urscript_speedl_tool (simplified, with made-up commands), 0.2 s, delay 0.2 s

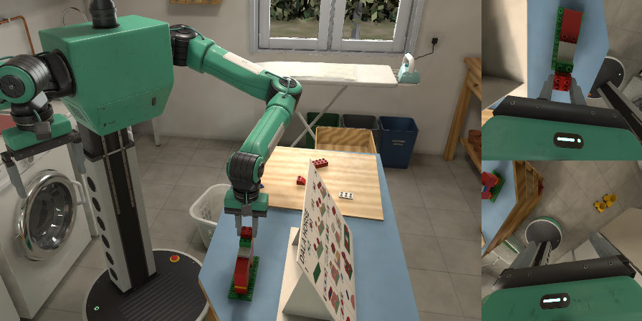R -386 428 671, 0 100 0, -71 0 -71, 110. L 5 720 845, 0 100 1, -98 0 18, 31. Base. Camera 840, -1 50 86, 100 2 0

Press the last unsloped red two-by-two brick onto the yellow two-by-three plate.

right: speedl(in_tool([0.000, 0.000, 0.000, 0.00, 0.00, 0.00]), a=5)
right: rq_move(0)
left: speedl(in_tool([0.009, -0.001, 0.003, -0.02, 0.05, 0.00]), a=5)
left: rq_move(254)
set_base([0.000, 0.000, 0.00])
